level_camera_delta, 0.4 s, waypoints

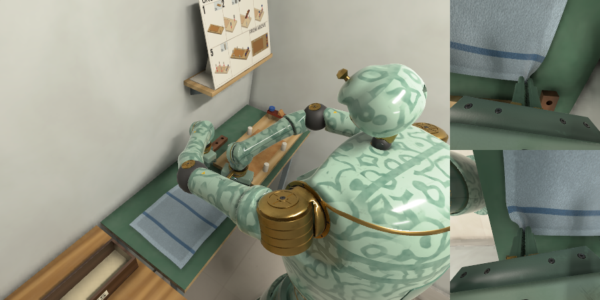R 92 852 709, 1 100 3, -92 0 39, 4. L -40 853 820, 2 100 2, -75 0 67, 5. Base. Camera 882, 4 67 74, 100 -6 0

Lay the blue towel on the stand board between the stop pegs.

R506349492535477490496 L480344445531463481502 B500500500
